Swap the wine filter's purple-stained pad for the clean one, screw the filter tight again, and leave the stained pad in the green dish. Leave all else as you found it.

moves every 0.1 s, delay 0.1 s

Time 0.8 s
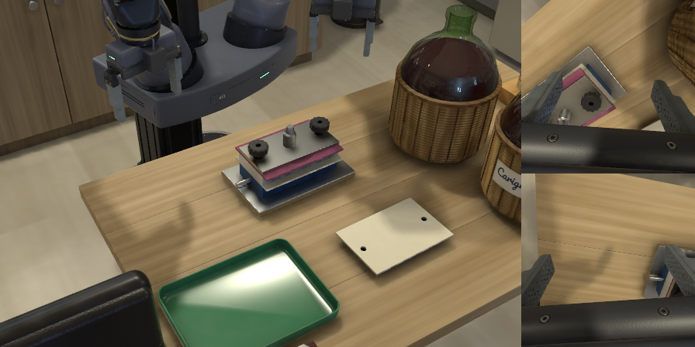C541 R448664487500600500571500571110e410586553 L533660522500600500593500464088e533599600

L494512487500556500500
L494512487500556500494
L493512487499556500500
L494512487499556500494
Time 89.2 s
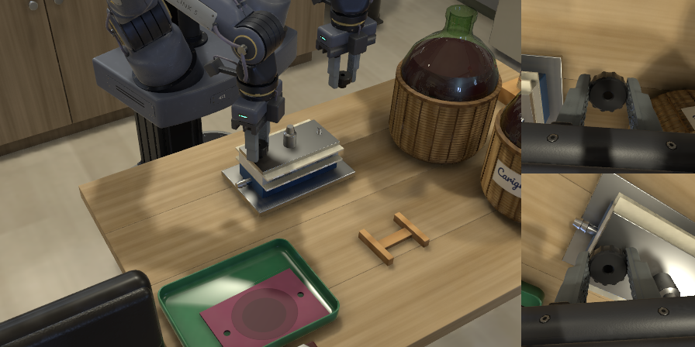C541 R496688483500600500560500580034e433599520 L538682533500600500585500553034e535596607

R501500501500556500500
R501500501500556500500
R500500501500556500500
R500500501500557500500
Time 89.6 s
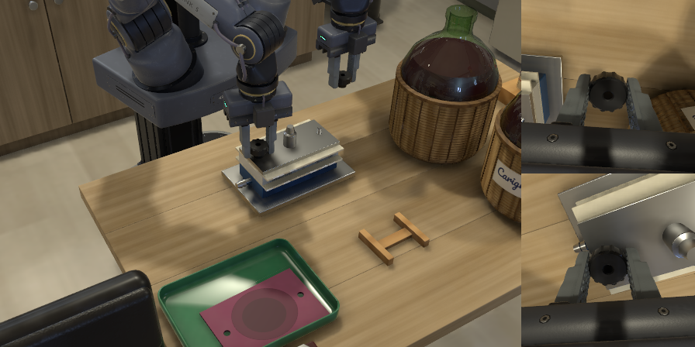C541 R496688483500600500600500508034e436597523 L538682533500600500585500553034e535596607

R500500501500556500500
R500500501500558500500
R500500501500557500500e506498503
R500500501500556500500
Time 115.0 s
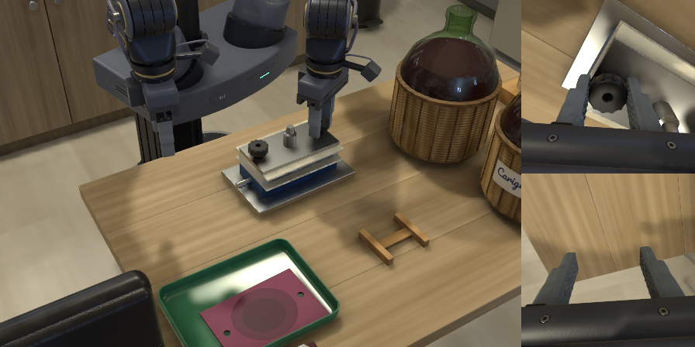C541 R457668465501600500532500405061e424590534 L525688501500600500437500422034e536622578

L499499501499560501500
L499499501499557501510
L500499501500535501500
L500499501500514501500
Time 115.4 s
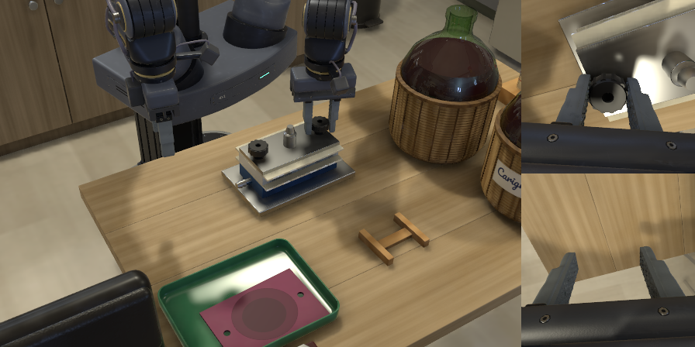C541 R457668465501600500532500405061e424590534 L525688501500600500400500493034e538625578

hold
hold
hold
L500499502500496500500
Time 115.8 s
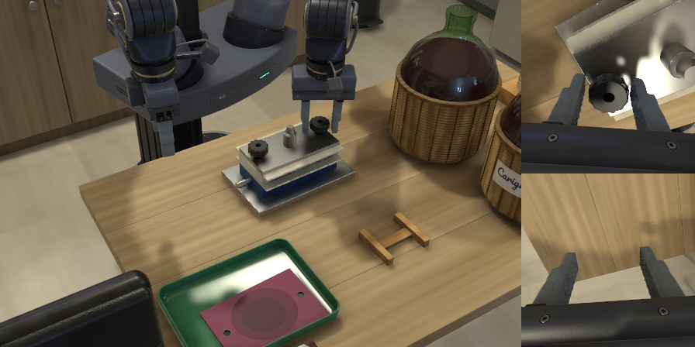C541 R457667465501600500532500405061e424590534 L525688501500600501400500498044e539625578

L500499502500477500500
L499499501499456500500
L499499501500446500500
L500499501500444500500
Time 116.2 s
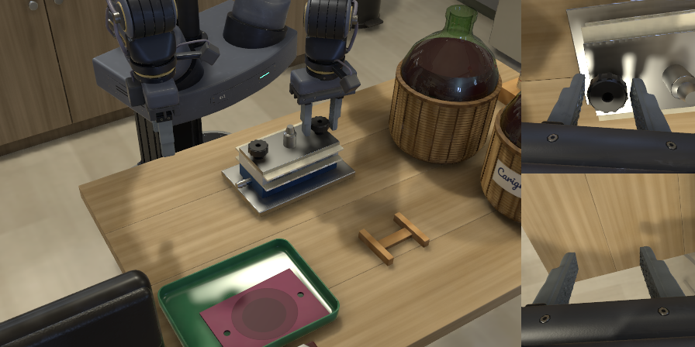C541 R457667465501600500532500405061e424590534 L525688501499600500415500447044e537623578

L501499501500443500500e496497500
L500499502500444500500
L500499502500444500500
L500499501500444499500
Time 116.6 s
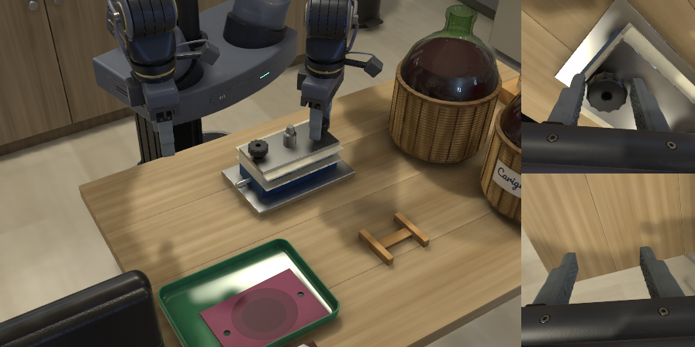C541 R457668465501600500532500405061e424590534 L525688501499600500472500404044e536622579

L500499501500444500500
L500499501500444500500
L500499501500443500500
L500499501500443500500
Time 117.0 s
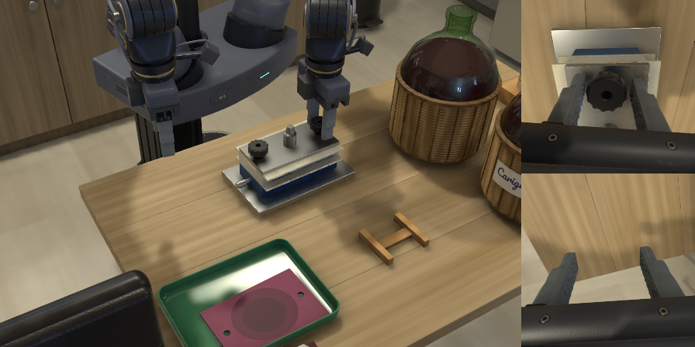C541 R457667465501600500532500405061e424590534 L525688501500600500562500421044e531618579

L501499501500445500500
L500499501500444500500
L500499502500443500500
L500499502500444500500
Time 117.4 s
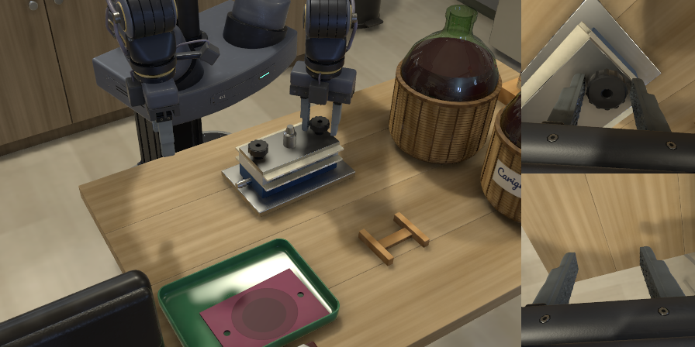C541 R457668465501600500532500405061e424590534 L525688501500600500600500492044e527616578

L500499501500444500500e494499498
L500499501500444500500
L500499502500443500500
L500499501500444500500
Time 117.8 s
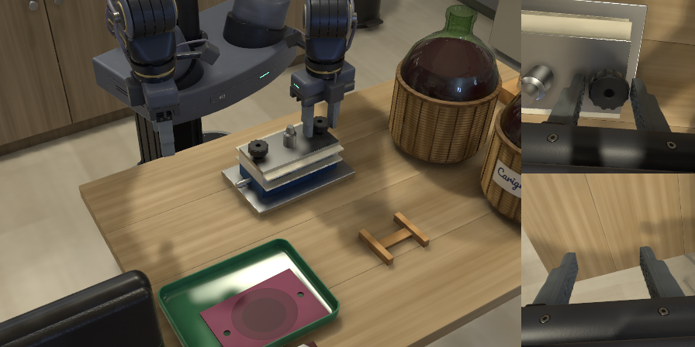C541 R457667465501600500532500405061e424590534 L525688501500600500580500560044e525615578

L499499501500443500500
L500499501500444500500
L500499501500444500500
L500499501500443500500
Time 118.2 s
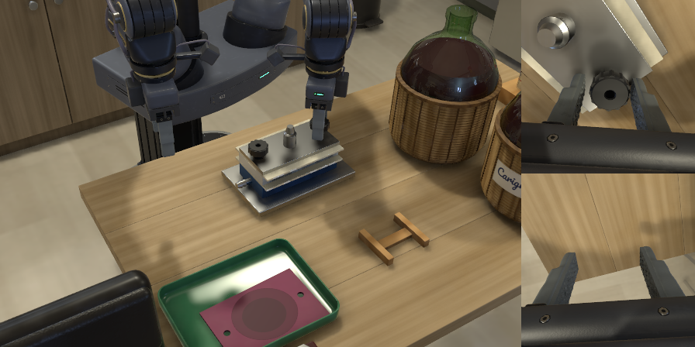C541 R457668465501600500532500405061e424590534 L525688501500600501498499600044e519614577

L500499502500445500500
L500499502500444500500
L500499501500443499500
L500499501500444499500
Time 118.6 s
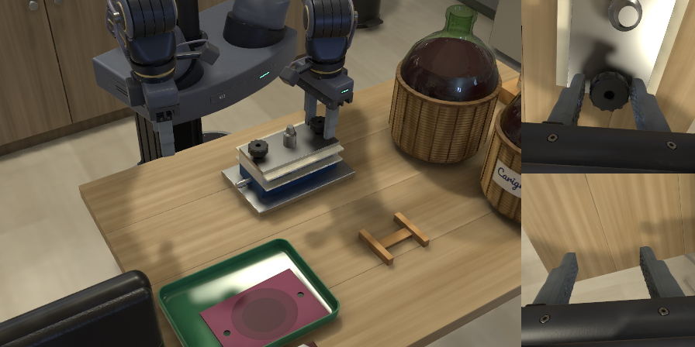C541 R457667465501600500532500405061e424590534 L525688501500600501424499566044e514614577

L500499501500444500500
L500499501500448500478
L500499501500468500500
L500499502499489500500
